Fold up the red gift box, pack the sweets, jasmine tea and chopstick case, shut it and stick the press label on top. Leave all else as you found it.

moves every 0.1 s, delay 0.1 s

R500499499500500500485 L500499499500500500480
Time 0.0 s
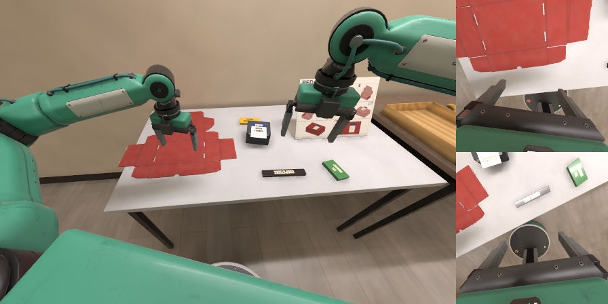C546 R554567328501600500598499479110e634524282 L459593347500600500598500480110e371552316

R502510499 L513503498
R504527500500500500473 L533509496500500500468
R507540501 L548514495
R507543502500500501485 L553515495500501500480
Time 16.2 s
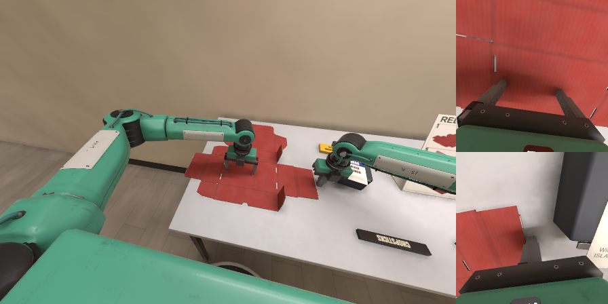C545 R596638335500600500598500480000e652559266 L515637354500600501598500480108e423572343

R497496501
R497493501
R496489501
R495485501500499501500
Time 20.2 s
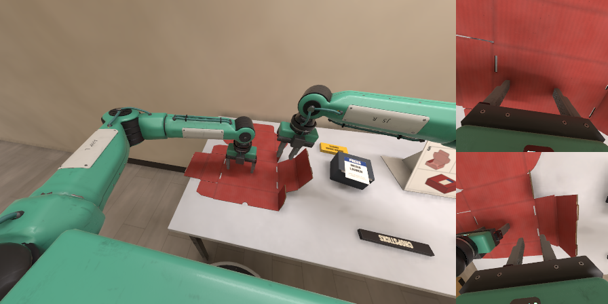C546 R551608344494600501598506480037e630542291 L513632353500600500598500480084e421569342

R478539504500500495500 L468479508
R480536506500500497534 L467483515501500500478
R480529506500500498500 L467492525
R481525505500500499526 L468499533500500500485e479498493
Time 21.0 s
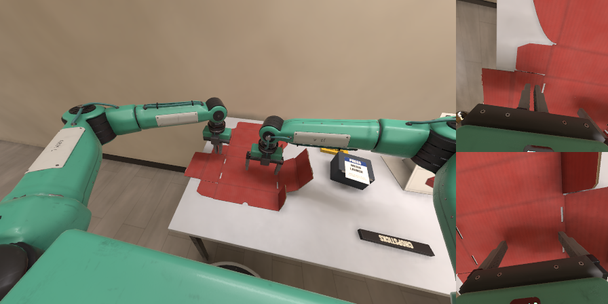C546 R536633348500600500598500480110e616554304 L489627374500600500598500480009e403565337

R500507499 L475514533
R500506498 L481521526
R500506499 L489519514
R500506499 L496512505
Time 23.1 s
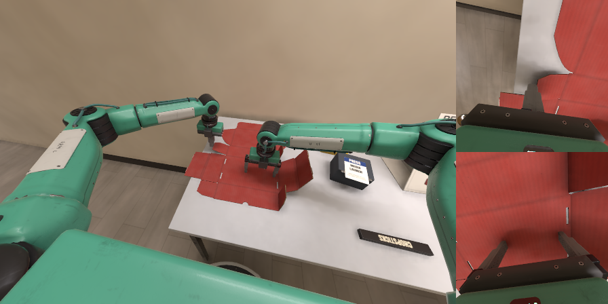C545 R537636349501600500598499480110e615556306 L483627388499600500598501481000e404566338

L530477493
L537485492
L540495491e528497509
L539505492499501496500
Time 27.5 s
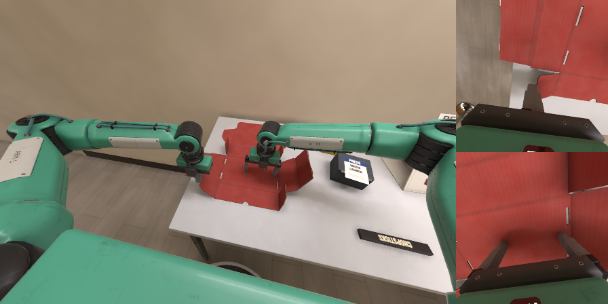C545 R537637349501600500598499480110e615556306 L475624332499600500598501480000e382565326

L540495492
L538502492499500496500
L535507493498500492500
L530514493498500489500
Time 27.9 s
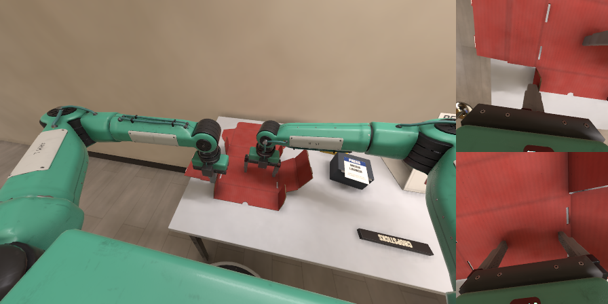C545 R536636349501600500598499480110e614556306 L491622329504600499598496480000e396565335

L526519494498500488500
L521524495498500489500
L516525497498500492500
L510520498499500495500e501513498
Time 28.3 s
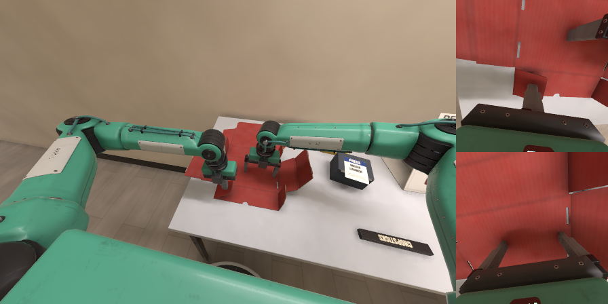C545 R536636349501600500598499480110e614556306 L501632327519598496596481480000e397574334

L504511498500500499500e501505500
L495492493501500503500e502492502
L487477485501500507500
L480476479502500511500
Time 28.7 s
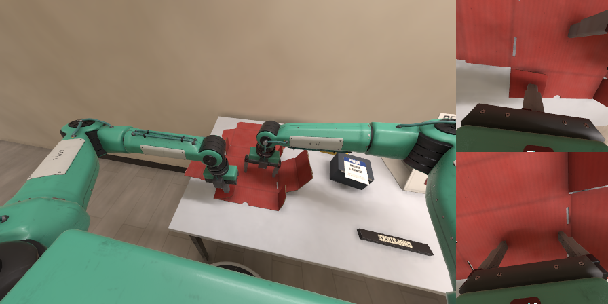C545 R536636349501600500598499480110e614556306 L499630324516599497597484480000e398572335

L474485476502500513500
L469499480502500511500
L467509488501500508500
L477509495
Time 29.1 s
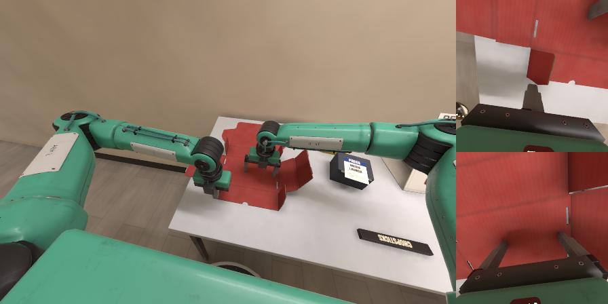C545 R536636349501600500598499480110e614556306 L487628316501600500598499480000e395569334

hold
hold
hold
hold
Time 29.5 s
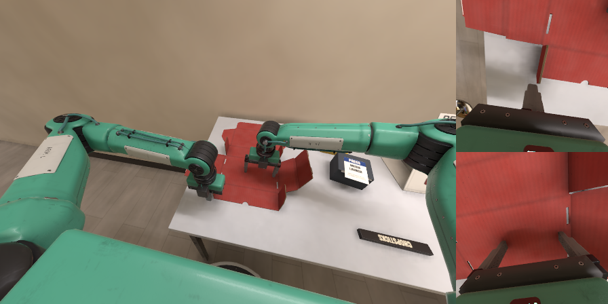C545 R536636349501600500598499480110e614556306 L485629316500600500598500480000e393569333

hold
L501501500
L502501500
hold
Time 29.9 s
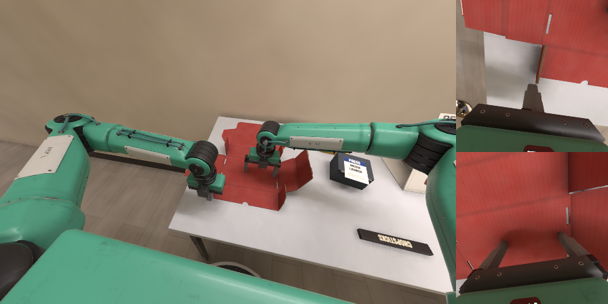C545 R536636349501600500598499480110e614556306 L485629316500600500598500480000e394569333

hold
hold
R501513499 L501500505
R501516499 L502499510
L502497511
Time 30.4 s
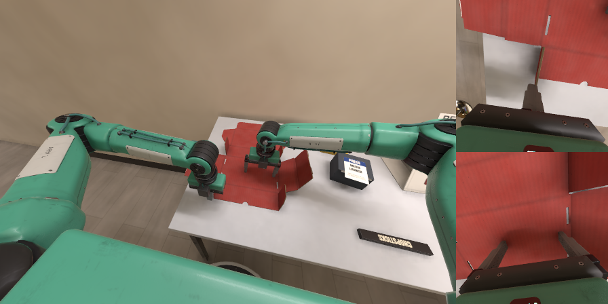C545 R536637349501600500598499480110e614556306 L485629317500600500598500480000e394569333

L502493509
L502488511
L503484514e501486502
L505481521e502486502
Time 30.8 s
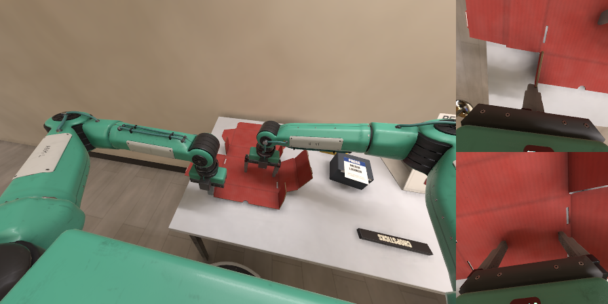C545 R536637350501600501598499480110e614556307 L486626321500600499598500480000e394568334

L507480527501500500500e504487503
R500517498 L508482535
L509488541
L510498545
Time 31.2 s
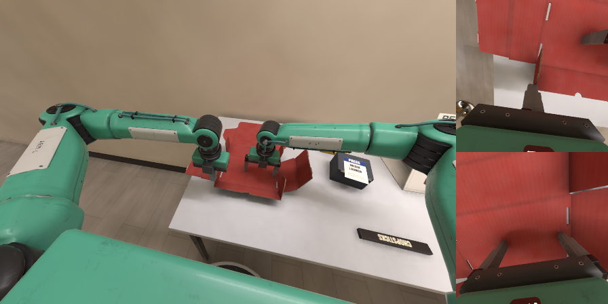C545 R536636350501600501598499479110e614556307 L488618332500600499598500479000e395562335

L509507542
L507510532
L505509524
L506502531
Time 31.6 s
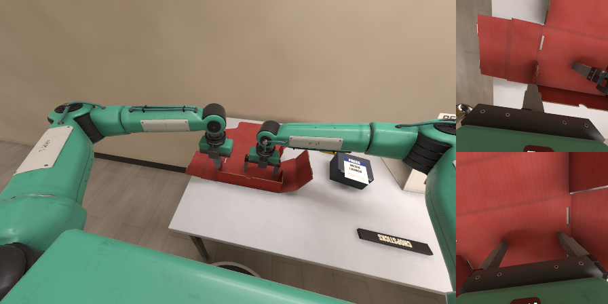C545 R536636350501600501598499479110e614556306 L492619347500600499598500479000e399563336

L509497544501499500510e516494507
L510489549501493500500
L510485544501485500522
L508488535501477500500
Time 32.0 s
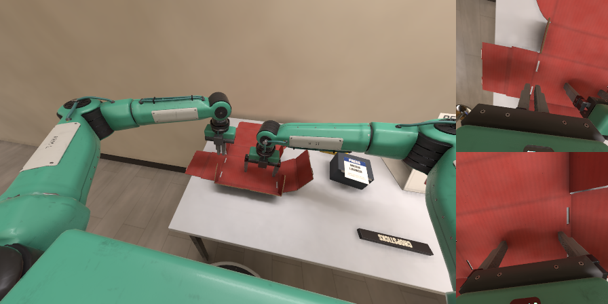C545 R536636349501600501598499479110e614556306 L495616363500600499599500486020e404561339

L506494527501471500516
L505497523501468500500
L504498521500467500517e512499504
L504499520500467500500e512497504
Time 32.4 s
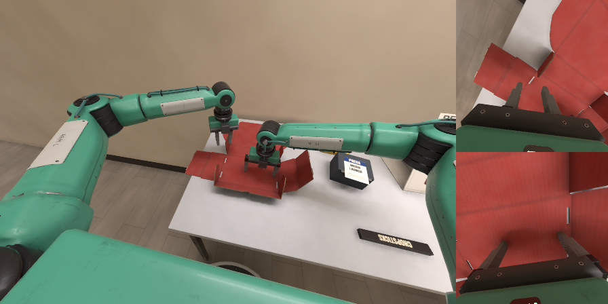C545 R536637349501600501598499479110e614556306 L497613376500600500594500533059e411560341

L504500519501468500516
L503501516501468500500
L502501513500468500516
L502503508500468500500
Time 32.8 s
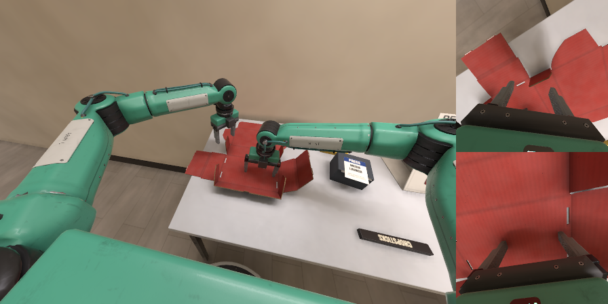C545 R536636349501600501598499479110e614556306 L498613382500600500573500568085e413560342

L501505505500467500516e503500501
L500510503500467500500
L500516503500469500500
L501531501500479500500
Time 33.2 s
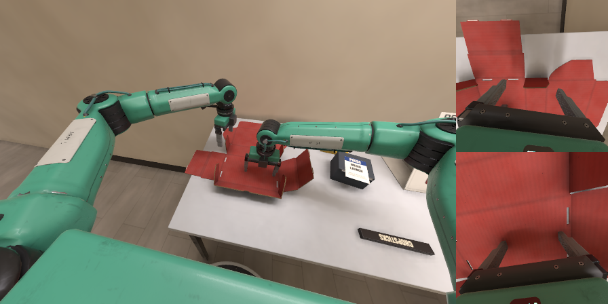C545 R536635349501600501598499479110e614555306 L499616384500600500530500596108e415560342

L500542500500490500500
L500532500500497500500
L500513501
L501501500
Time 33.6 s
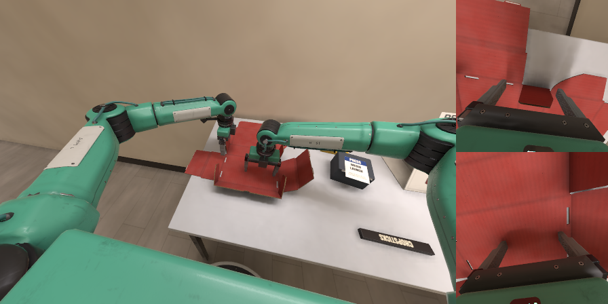C545 R536635349501600501598499479110e614555306 L499628384500600500520500598108e416567342

hold
L500499499
L499500494500501500500
L499500489500502500500
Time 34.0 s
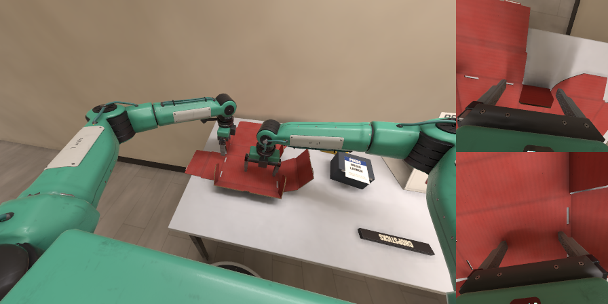C545 R536635349501600501598499479110e614555306 L499628384500600500521500598108e415567342

L498497487499502501500
L498492489498500501500
L498487487495500501500e499493500
L498483485493500501500e499491500
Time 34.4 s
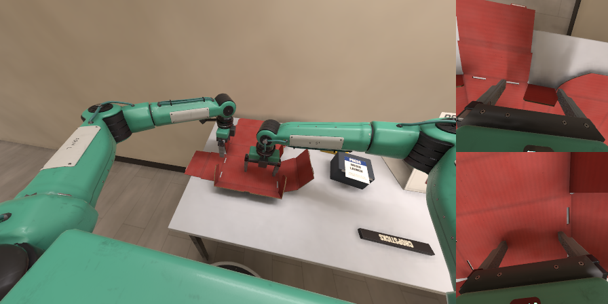C545 R536636349501600500598499480110e614556306 L498625379500600499522501598109e413566341

L497480481492500502500e501489501
L496480477490500503500
L494482473489500503500
L494485471488500503500
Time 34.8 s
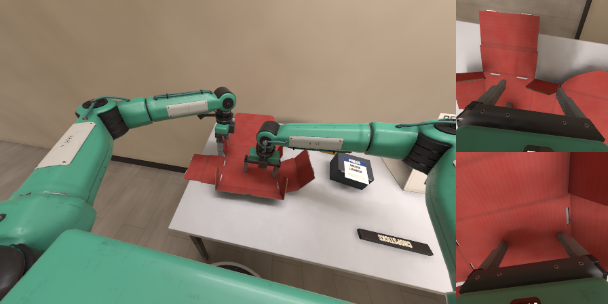C545 R536636349501600500598499481110e614556306 L497618373498599490521511597109e412563341

L494489470488500503500
L494494471489500502500
L494500473491500502500
L495503477493500502500
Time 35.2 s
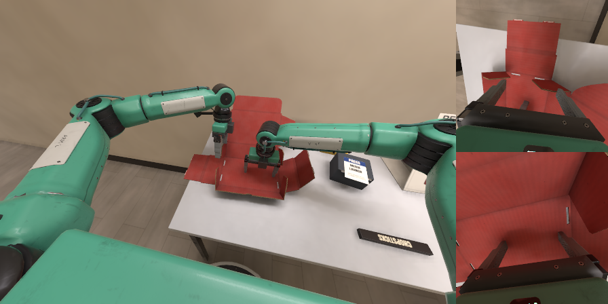C545 R536637349501600500598499481110e614556306 L494613362495597478521522595108e410561341

L497504485
hold
hold
hold
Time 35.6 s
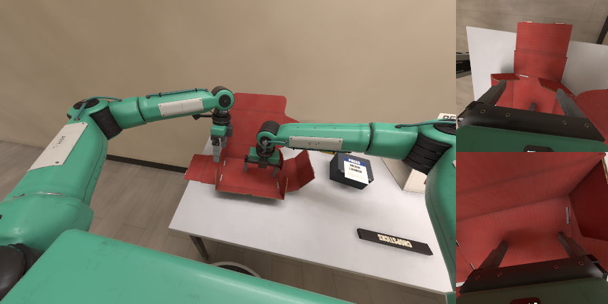C545 R536636349501600500598499481110e614556307 L493613357494597475520525595108e408562340

L498504485497497501500
L496505473496494501500
L495506473
L497505481499498500500
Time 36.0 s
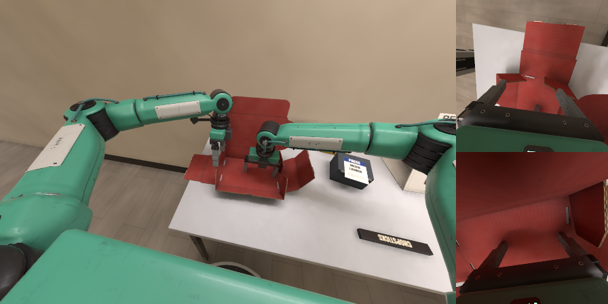C545 R536636349501600500598499481110e614556306 L492614350495596473515527595108e405563339

L499508489506499499500e492497497
L500510495513499498500e490497496
L500506503513500498500
L501501509508500498500
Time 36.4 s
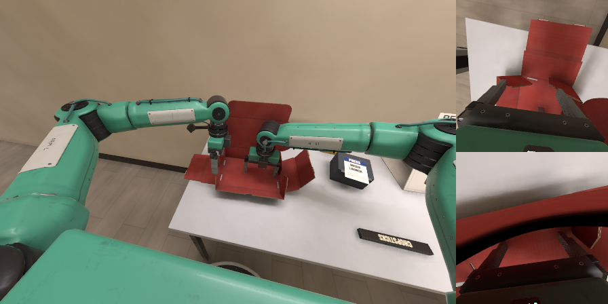C545 R536636349501600500598499481110e614556306 L492616347498599485515515598108e402562338

L503501512506500499500
L503501514506500499500
L503502514506500500500
L502503513505500499500
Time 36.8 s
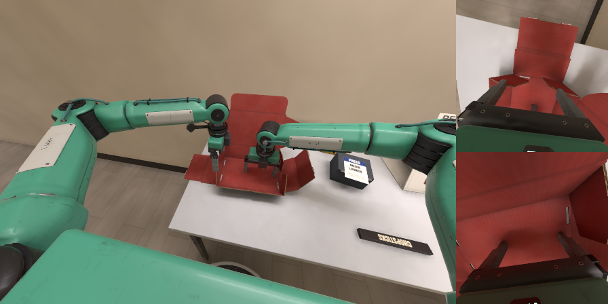C545 R536636349501600500598499481110e614556307 L493615353499600496515504599108e402561338

L502504508504500499500
L501505504502500500485
L501507501501500500500
L502509501500500499467
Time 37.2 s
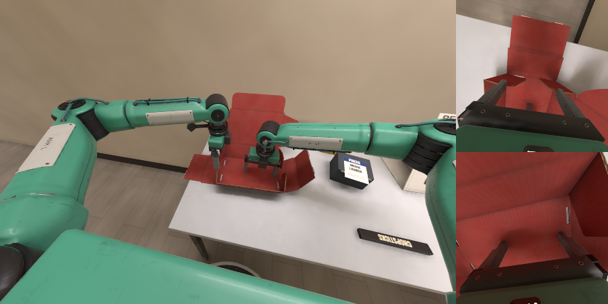C545 R536636349501600500598499481110e614556307 L493615355500600500515500599096e401561338

L503509501499500498500
L504509501499500497483
L506511501499500496500
L507509501499500495489
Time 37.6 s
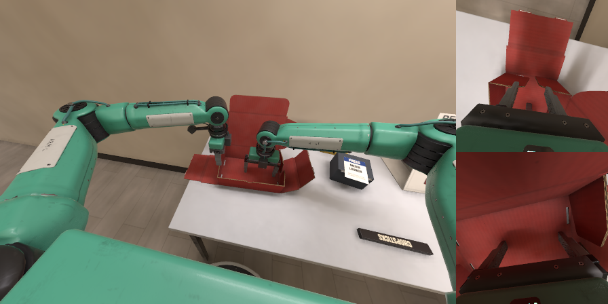C545 R536636349501600500598499481110e614556307 L494617355503600500516500599056e401563338

L506511501499501495500
L505509501499501496500
L503509501
L502508501499500499500
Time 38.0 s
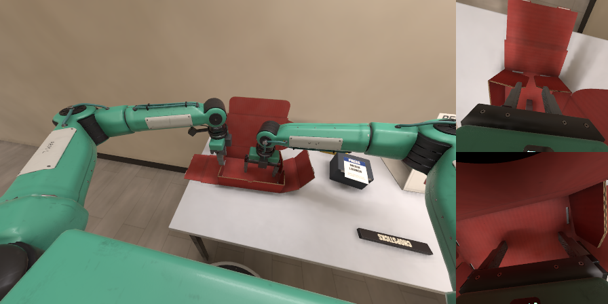C545 R536636350501600501598499481110e614556307 L496618355510600499516499599044e400565337

L501508501
hold
R502514499500501501473 L500509501499500501493
R506504498500499501500 L500511501
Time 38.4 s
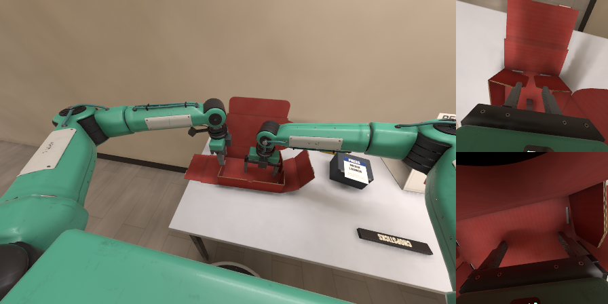C545 R536636350501600501598499481110e614556307 L497619355511599499516499599043e400565337

R511491497500497501460 L501512501
R515478496500497501467
R517467496500498501460
R518463497500499500473
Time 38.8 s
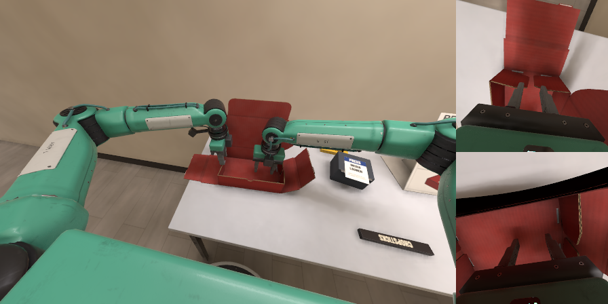C545 R541630348500600500599500484046e618554304 L497619354510599499516499599035e400565336

R518459497500500500476
R520456497e517477484
R523455496500500501489e517476482
R528458496500500502500
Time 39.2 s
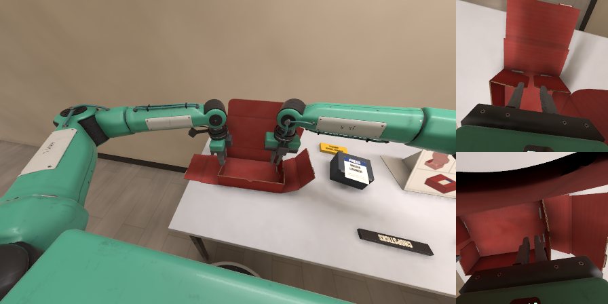C545 R549613346500600501599500484001e625545297 L497619354510599499516499599035e399566336

R533464494500500505500
R536478493501500510500
R538491493502500515500
R539499492503500517500
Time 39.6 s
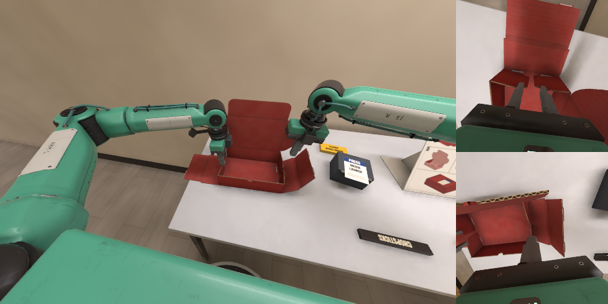C545 R562601344489599502598511485000e637541285 L497620354510599499516499599035e400566336

R538501492503500518500
R536505493503500517500e529520454
R533512494502500516500e522518460
R521528496501500510500
